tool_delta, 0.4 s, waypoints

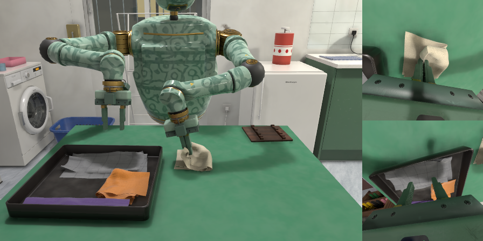R -230 353 876, -3 97 -23, 100 1 -7, 46. L 23 442 863, 24 97 -3, 97 -24 -11, 3. Base. Camera 479, 0 36 93, 100 1 0

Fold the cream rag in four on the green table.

R500501500 L500498501502500499497 B500500500
